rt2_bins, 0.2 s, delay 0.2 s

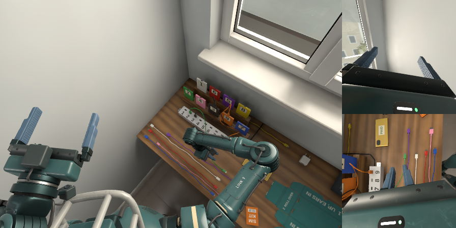R 335 -341 139, -30 -45 -84, -81 58 -3, 21. L 322 -1 802, 97 -20 -11, 22 95 21, 110. Base. Camera 120 -249 1142, 43 8 -90, -13 -98 -15

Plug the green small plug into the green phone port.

0 124 125 107 128 129 120 207 128 128 128 128 128 128 0 128 128 128
